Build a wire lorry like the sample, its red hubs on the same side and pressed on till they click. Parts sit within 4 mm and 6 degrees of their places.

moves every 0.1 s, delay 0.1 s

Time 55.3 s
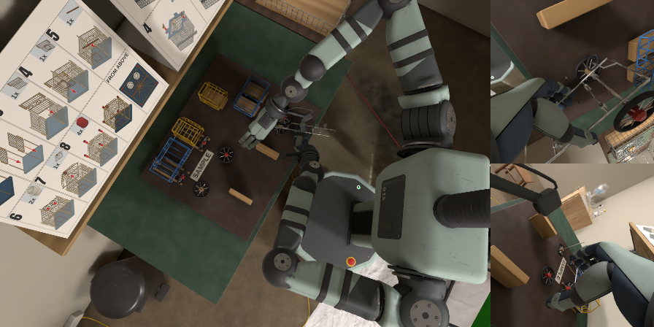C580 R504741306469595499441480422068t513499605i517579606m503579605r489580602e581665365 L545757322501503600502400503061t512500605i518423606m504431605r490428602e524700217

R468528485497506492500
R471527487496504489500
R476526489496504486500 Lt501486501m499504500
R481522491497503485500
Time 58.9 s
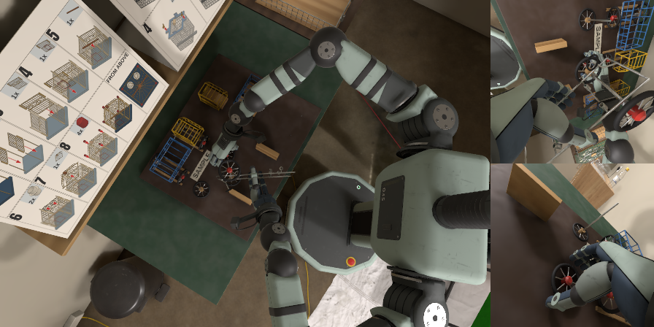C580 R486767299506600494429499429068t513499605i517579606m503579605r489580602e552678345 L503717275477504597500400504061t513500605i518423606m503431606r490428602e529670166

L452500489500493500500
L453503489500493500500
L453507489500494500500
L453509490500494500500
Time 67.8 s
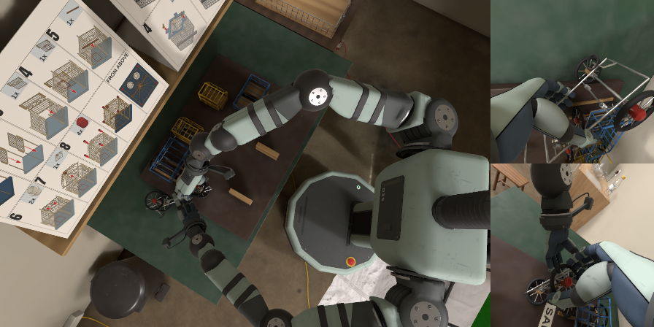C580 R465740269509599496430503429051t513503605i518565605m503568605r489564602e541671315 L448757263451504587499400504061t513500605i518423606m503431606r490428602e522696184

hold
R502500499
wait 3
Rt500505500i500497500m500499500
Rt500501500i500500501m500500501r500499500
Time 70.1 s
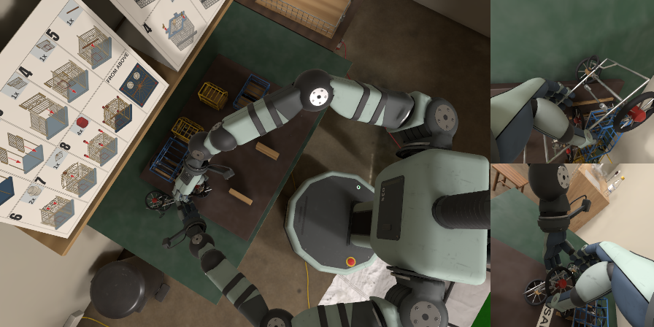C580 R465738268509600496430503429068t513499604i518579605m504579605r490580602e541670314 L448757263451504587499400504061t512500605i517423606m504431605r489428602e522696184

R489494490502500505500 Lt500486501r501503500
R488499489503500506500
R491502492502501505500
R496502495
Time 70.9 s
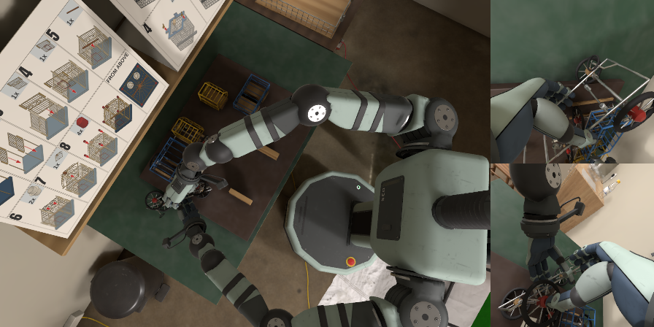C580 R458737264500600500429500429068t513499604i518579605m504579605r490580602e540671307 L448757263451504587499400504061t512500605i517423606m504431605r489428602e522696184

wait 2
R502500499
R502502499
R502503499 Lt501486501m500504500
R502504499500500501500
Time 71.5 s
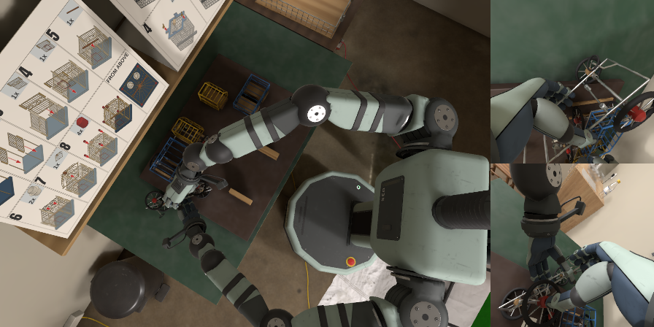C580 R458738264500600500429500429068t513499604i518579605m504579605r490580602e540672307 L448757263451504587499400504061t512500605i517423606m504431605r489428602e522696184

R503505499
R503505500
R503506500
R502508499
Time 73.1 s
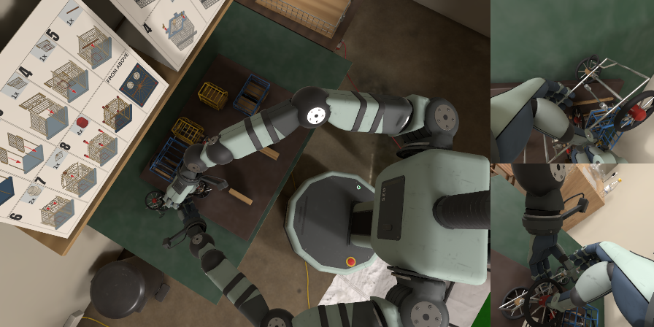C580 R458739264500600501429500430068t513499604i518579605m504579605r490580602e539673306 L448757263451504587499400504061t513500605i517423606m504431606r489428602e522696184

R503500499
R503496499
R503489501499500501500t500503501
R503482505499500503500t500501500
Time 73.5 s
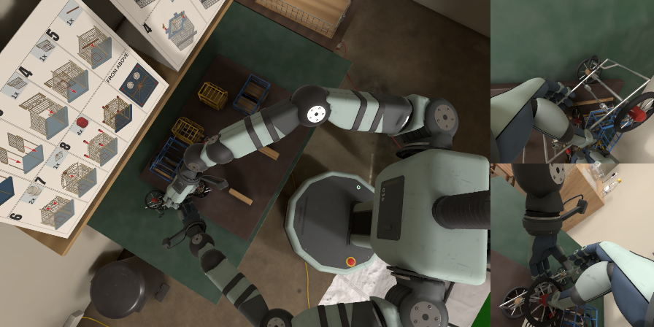C580 R458738264500600501429500429065t513502605i518579605m504579605r490580602e539672306 L448757263451504587499400504061t512500605i518422606m504431606r489428602e522696184

R505478515499500506500t499497499 L502496499
R508479525499500510500 L502493499
R509481536499500514500t499497499 L504488498499501502500
R511483542499500516500 L506482497498503503500
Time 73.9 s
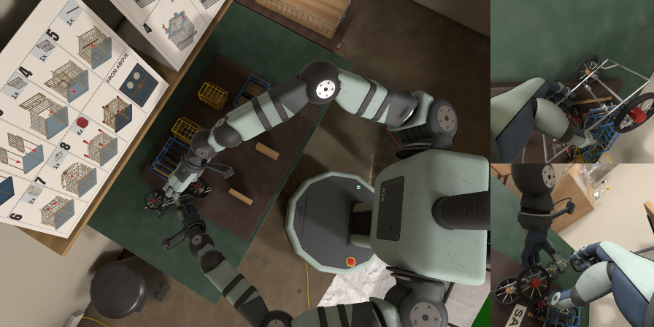C580 R459729272487599499430490430067t513500605i518579605m504579605r490580602e543664317 L448755263452504587499400505061t512500605i518423606m504431606r489428602e522695184

R512485541498500516500t500499500 L511476493496507506500
R510487537498499515500e520502541 L518472490493512510500t501486501i499508500
R507491527499499511500e515505529 L524472487489517514500
R505495517500500506500e508505516 L527474487487520517500
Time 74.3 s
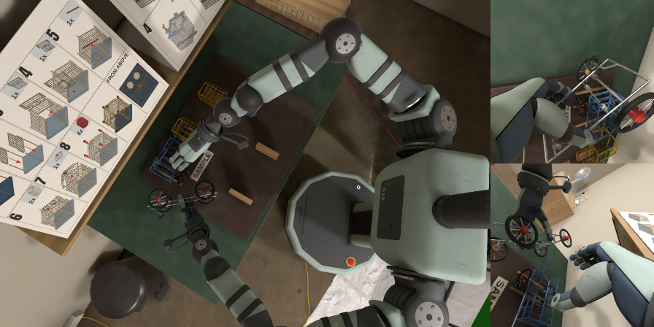C580 R463723290465593497434472430068t513499604i518579605m504579605r490580602e554659338 L454744260463507593513402513061t513500605i518423606m504431606r489428602e523687177

R503497507500500503500e503503506 L528478490486521518500
Re499502500 L528483493486522517500
L527485496486522517500
R501499499 L526487500486522518500
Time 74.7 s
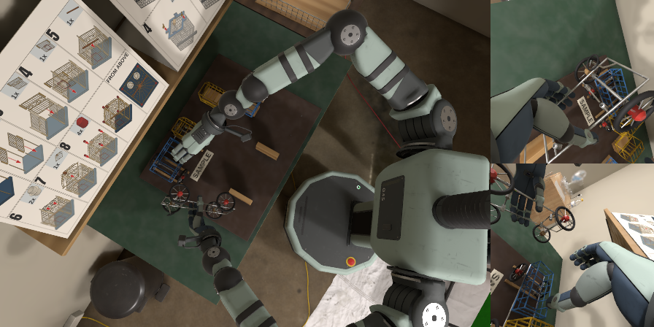C580 R463722293461592496436470430068t513499604i518579605m504579605r490580602e557660343 L467736257491522597544414524061t513500605i517423605m504431606r489428602e527674170

L526490502485521518500
L526492504485521517500
R501499499 L525494506486522517500
L525496507486522517500
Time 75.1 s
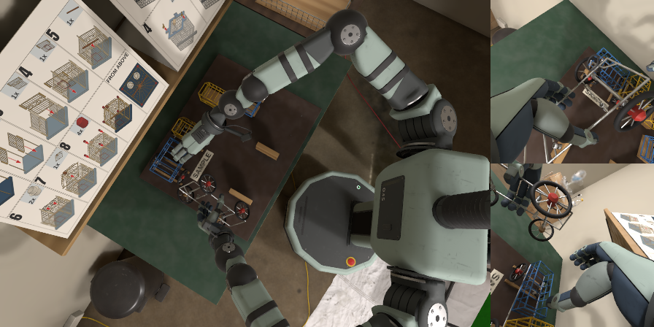C580 R463722293461592496436470430068t513499604i518579605m504579605r490580602e557660343 L479733259513544589573435521061t513500605i517423605m504431606r489428602e530663171

L525498509486521518500
L524500510486521518500
L524502513486521517500
L524505515486521517500
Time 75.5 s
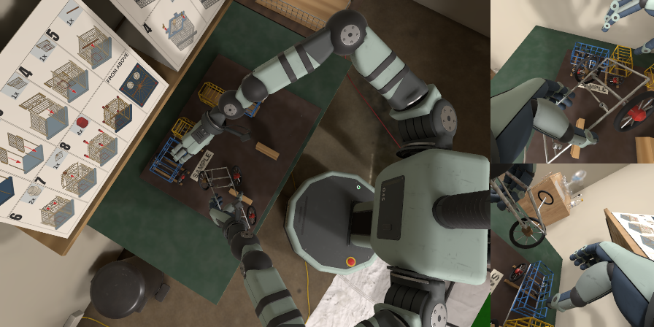C580 R463722293461592496436470430068t513499604i518579605m504579605r490580602e557660343 L490733263524567570592461505061t513500605i517423605m504431606r489428602e531655177

L523507517486522518500
L523509519485522518500e499493534
L523513522486521517500
L522517525486521517500
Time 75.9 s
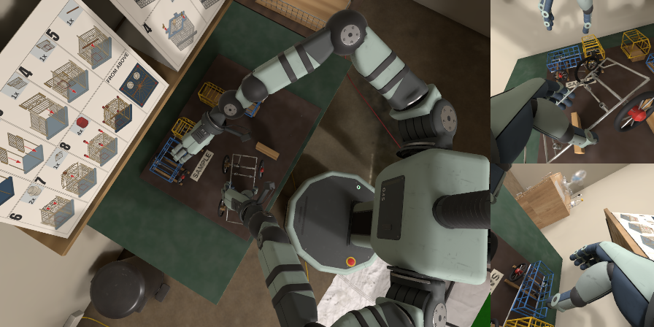C580 R463722293461592496436470430068t513499604i518579605m504579605r490580602e557660343 L501739272521589541596489475061t513500605i517423605m504431606r489428602e532649194

L520520526487520516500
L518520526489517515500
L513516520491513512500
L509511512494509508500
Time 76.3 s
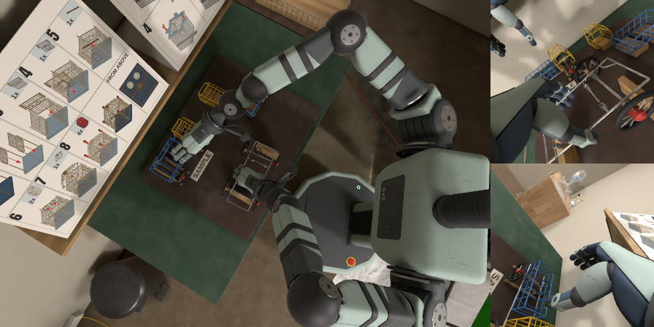C580 R463722293461592496436470430068t513499604i518579605m504579605r490580602e557660343 L508747282509597521588502453061t513500605i517423605m504431606r489428602e533650210

L505505505
L502501500500501501500
Lt499486501
hold
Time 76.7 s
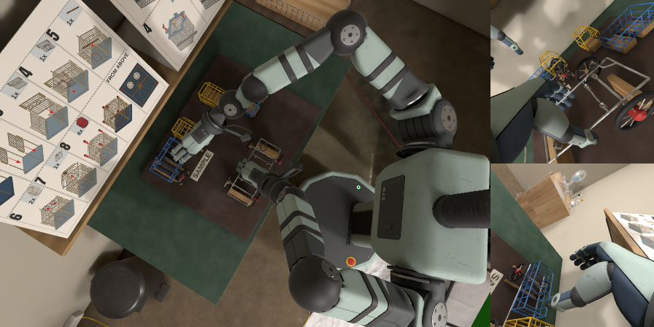C580 R463722293461592496436470430068t513499604i518579605m504579605r490580602e557660343 L509750284505598517585504448061t513500605i517423605m504431606r489428602e534651217

hold
L501501500
L501503500
L501507500500499500500
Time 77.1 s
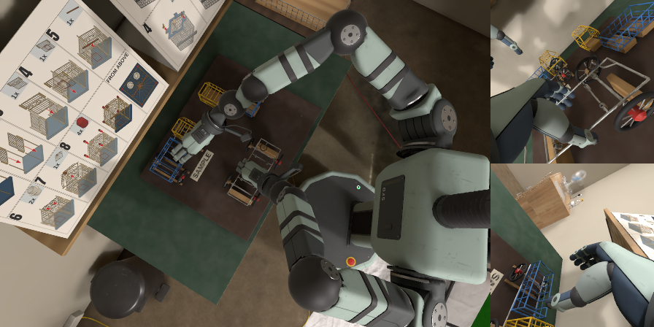C580 R463722293461592496436470430068t513499604i518579605m504579605r490580602e557660343 L509750284506598517585504448061t513500605i517423605m504431606r489428602e534651217

L501510500
L501511501
L500511502500499501500
L498508503
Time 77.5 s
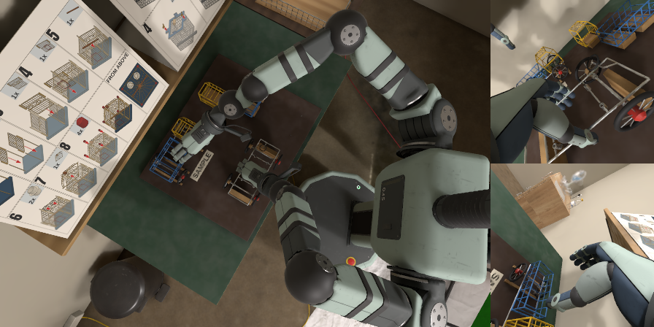C580 R463722293461592496436470430068t513499604i518579605m504579605r490580602e557660343 L509755285505598517586504449061t513500605i517423605m504431606r489428602e532654219

L496504503
L496501501
L498500500500500500500
L502500498
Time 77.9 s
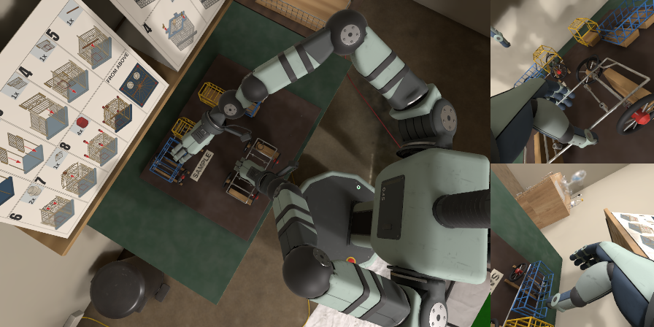C580 R463722293461592496436470430068t513499604i518579605m504579605r490580602e557660343 L507757286505598517586505450061t513500605i517423605m504431606r489428602e532657221

L505501497
L506501496
L506503496
L504504497
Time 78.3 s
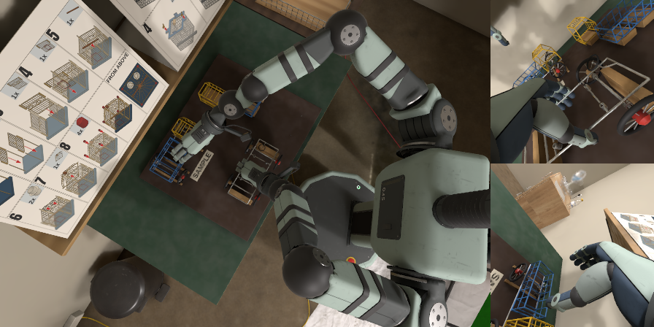C580 R463722293461592496436470430068t513499604i518579605m504579605r490580602e557660343 L509758285505598517586505450061t513500605i517423605m504431606r489428602e532657221

L503504498
L502503499
L501501499
hold
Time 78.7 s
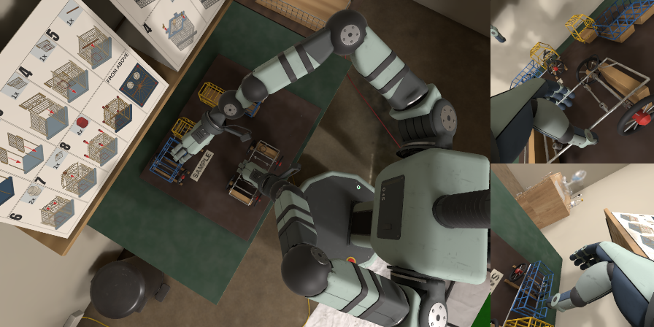C580 R463722293461592496436470430068t513499604i518579605m504579605r490580602e557660343 L509760285505598517586504450061t513500605i517423605m504431606r489428602e531658221

hold
L501500499t499493501i500503501m500502500r500501500
Lt501500500i500501500m500501500r500501500
Lt500501500i500499500m500499500r500499500
Lr500499500
Lt499500500i500499500m500499500r500498500
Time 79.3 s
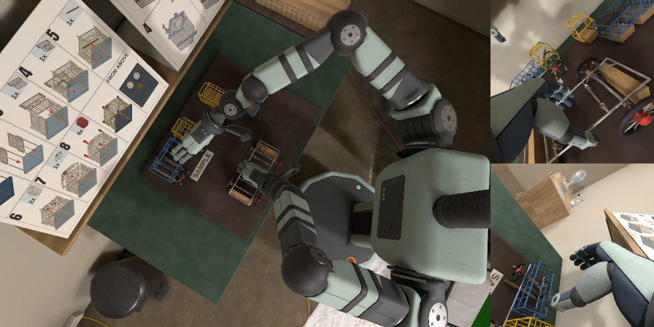C580 R463722293461592496436470430068t513499604i518579605m504579605r490580602e557660343 L509760285505598517586505450066t513504604i517421605m503430606r489427602e531658221

Li500499500m500498500r500498500
Lt500503500i500495500m500494500r500495500
Lt500508499i500492500m500488500r500488500
Lt500508498i500492499m500483500r500485500
Li500495499m500486499
Lt500501500m500492499
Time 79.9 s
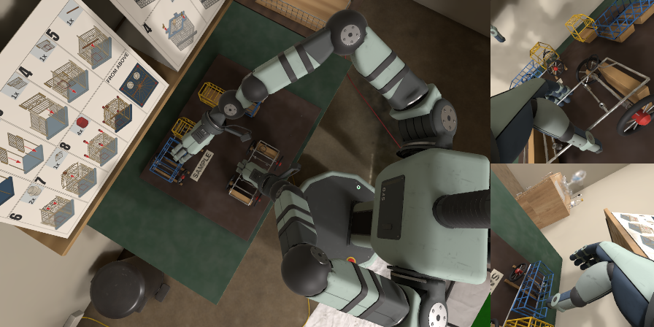C580 R463722293461592496436470430068t513499604i518579605m504579605r490580602e557660343 L509760285505598517586505450081t513511603i518413605m503418606r489415603e531659221

Lt500499501
L501498498
L501496498
L500492498
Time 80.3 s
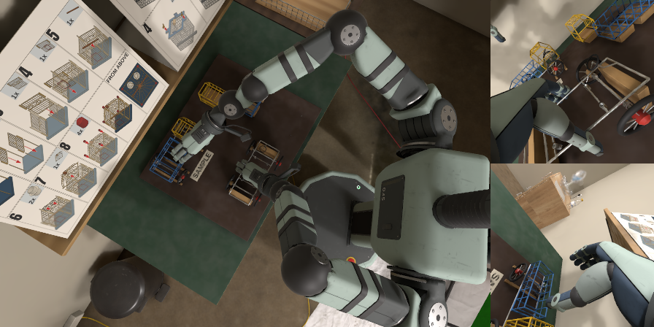C580 R463722293461592496436470430068t513499604i518579605m504579605r490580602e557660343 L509760285505598517586505450081t513511603i518411604m503411605r489410603e531658221

L500486497
L500477493500500501500
L499470489500499503500
L499465484501499507500
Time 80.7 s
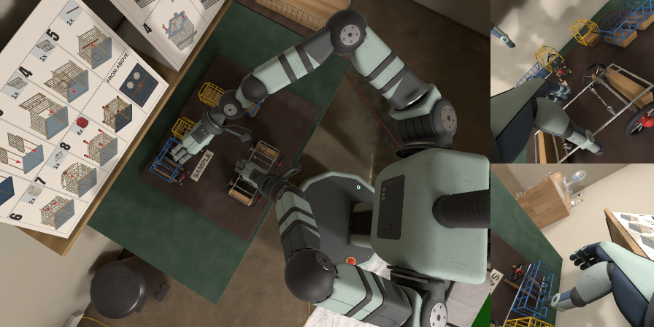C580 R463722293461592496436470430068t513499604i518579605m504579605r490580602e557660343 L509754284504598517586505450081t513511603i518411604m503411605r489410603e533653219

L499461478502498511500
L498461474502498513500
L498463473502497514500
L499471477502497513500e512483487
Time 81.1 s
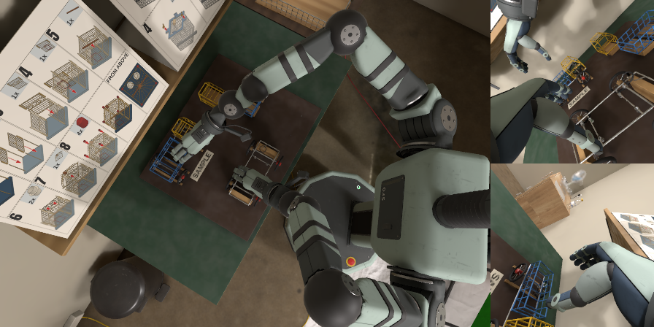C580 R463722293461592496436470430068t513499604i518579605m504579605r490580602e557660343 L507737275489597519586519452081t513511603i518411604m503411605r489410602e540640211

L500481485501499509500
L500490491501500505500
L500496496
hold
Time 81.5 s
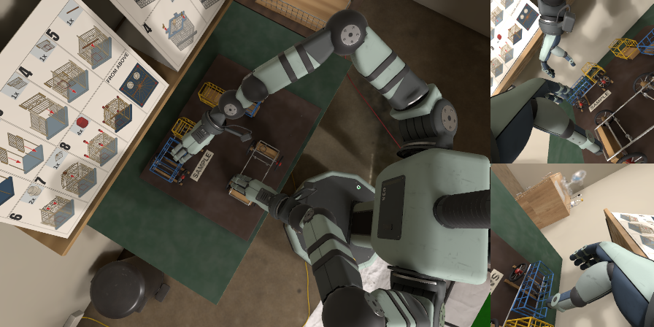C580 R463722293461592496436470430068t513499604i518579605m504579605r490580602e557660343 L506728268475594521583533455081t513511603i518411604m503410605r489410602e544635206

hold
hold
hold
B500501499
B499507491
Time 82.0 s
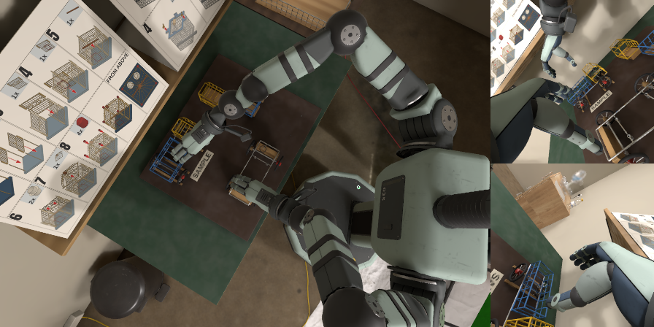C580 R463722293461592496436470430068t513499604i518579605m504579605r490580602e557660343 L506728268474594521583533455081t513511603i518411604m503410605r489410602e544635206

B498518476
B496530459
B495541446
B495547439
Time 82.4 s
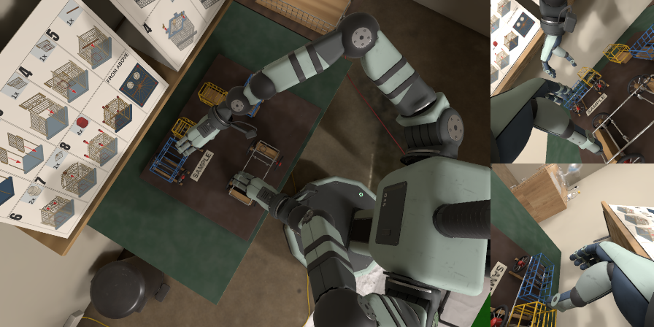C580 R467723299461592500429470436068t513499604i518579605m504579605r490580602e563660339 L508728270477594523578532447081t513511603i518411604m503410605r489410602e541634204

B496550435
B496548436
B496543442
B497534454
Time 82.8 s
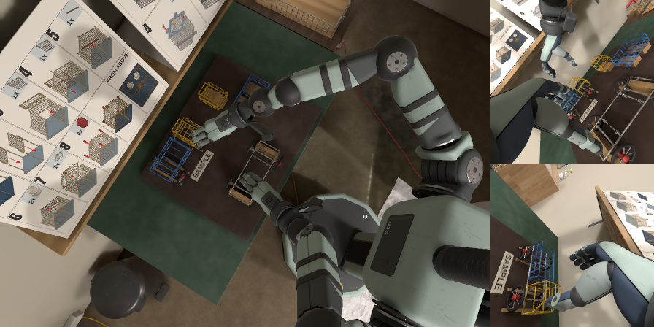C580 R478722304461592508418470451068t513499604i518579605m504579605r490580602e580659327 L512728268482594528567533433081t513511603i518411604m503410605r489410602e532634198

B498523469
B499511485
hold
hold
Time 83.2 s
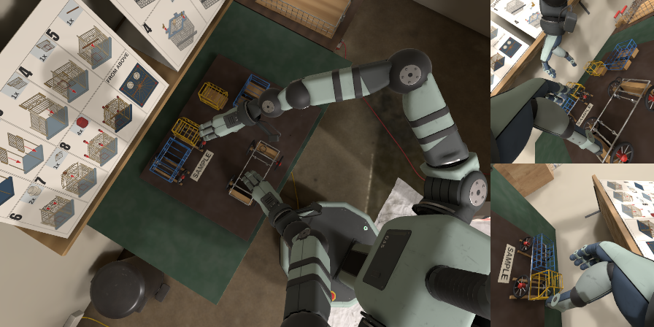C580 R482722307462592511415470458068t513499604i518579605m504579605r490580602e588659320 L513728268484594529561533428081t513511603i518411604m503410605r489410602e528634197

hold
hold
hold
hold
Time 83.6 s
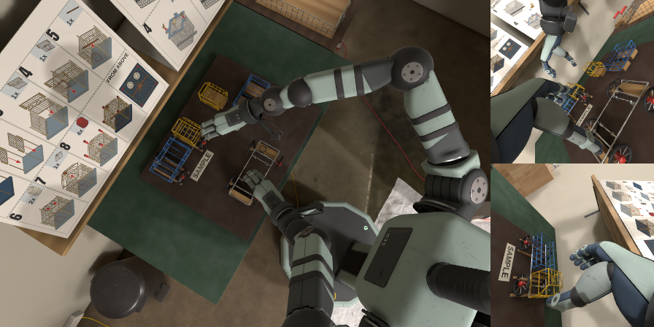C580 R483722308462592511415470458068t513499604i518579605m504579605r490580602e589659321 L514728269484594529561533428081t513511603i518411604m503410605r489410602e528634198

hold
hold
R503502501499502500500t500498500i500503500m500503500r500502500
R506504505498505500500t500494500i500506500m500506500r500506500 L501500498
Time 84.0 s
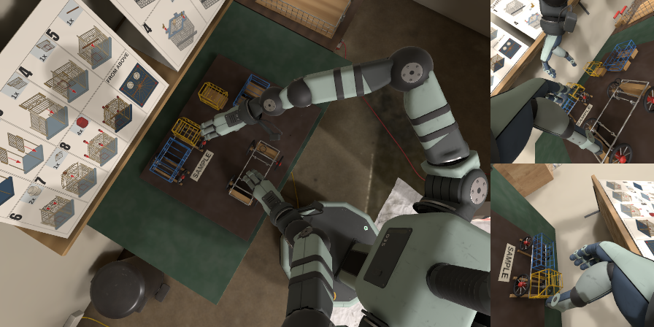C580 R483722308462592511415470458068t513499604i518579605m504579605r490580602e589659320 L514728269484594529561533428081t513511603i518411604m503410605r489410602e528634198

R510507511497508499500t500491499i500506500m500509500r500509500
R512510517496511499500i500506499m500508500r500508500
R515513521495514499500i500504499
R516515523494515499500
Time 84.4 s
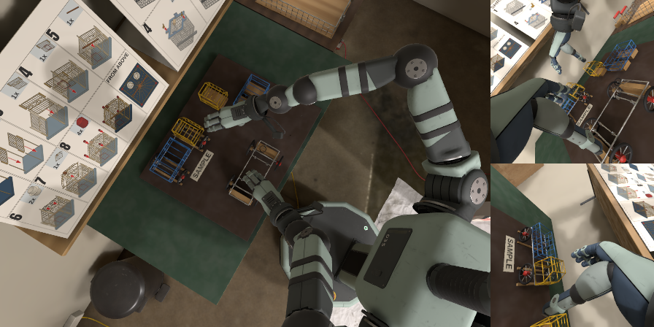C580 R487726314465593510409468472081t513490604i518587605m504589606r490589602e592661323 L514728269484594529561533428081t513511603i518411604m503410605r489410602e528634197

R517514524494516499500
R517514524494516499500
R517515523494516499500
R516515524494516499500
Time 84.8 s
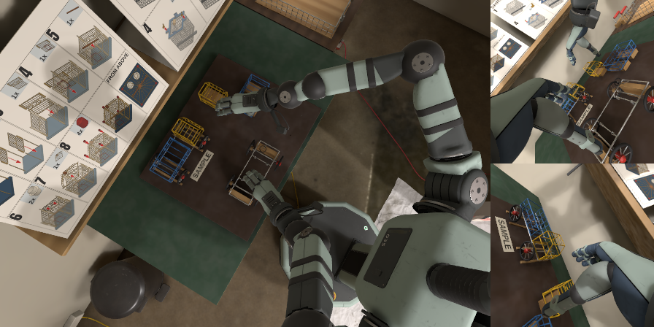C580 R495733327469595509405468502081t513490603i518589604m504590606r490590602e599664328 L514728269484594529561533428081t513511603i518411604m503410605r489410602e528634197

R516515524494516499500e504513506
R517514524495516499500e504513506
R517514523495516499500e503510504
R516514523494515499500e501510503
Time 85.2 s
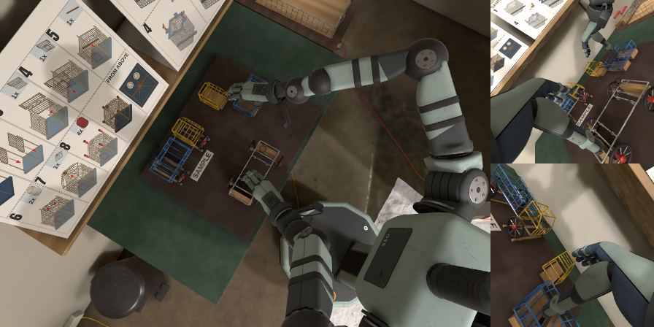C580 R501739337472596508408471525081t512490603i518589604m504590606r490590602e602668330 L514728269484594529561533428081t513511603i518411604m503410605r489410602e528634197

R515513522494514499500e500511503
R513511519495513499500
R511509513497510499500
R507505507498506499500
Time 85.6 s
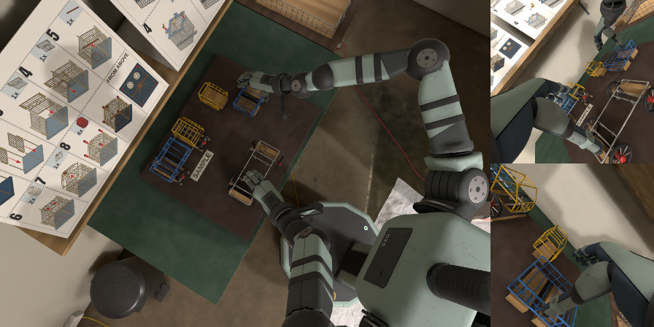C580 R507745347474597505415475546081t512490603i518589604m504590606r490590602e605671332 L514728269484594529561533428081t513511603i518411604m503410605r489410602e528634197

R503502503
hold
R501499498
hold
hold
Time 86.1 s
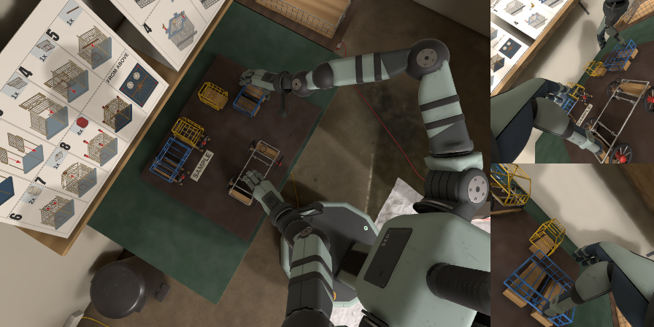C580 R509746348475597504416476549081t513490603i518589604m504590606r490590602e605671332 L514728269484594529561533428081t513511603i518411604m503410605r489410602e528634197

R500502498
R499505498
R497511499501501501500
R496515499
R496518498
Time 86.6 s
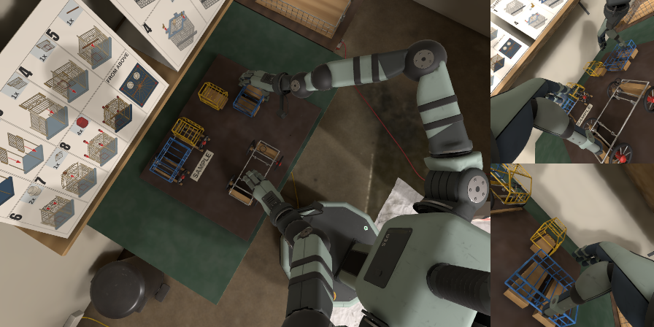C580 R508749348475597505416476549081t512490603i518589604m504590606r490590602e604673332 L514728269484594529561533428081t513511603i518411604m503410605r489410602e528634197

R496518499
R497515499
R498511499
R499506498
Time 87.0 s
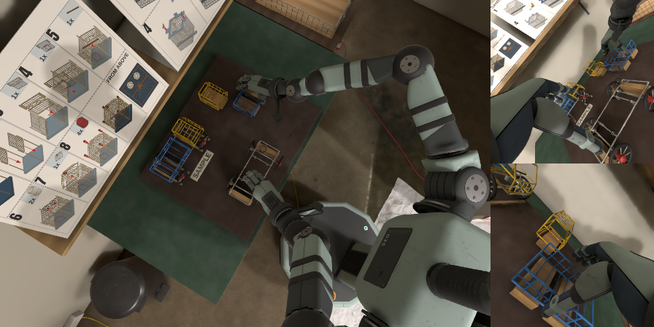C580 R505757349475597505417475549081t512490603i518589604m504590606r490590602e600677331 L514728269484594529561533428081t513511603i518411604m503410605r489410602e528634197

R500503498
hold
R501500499
hold
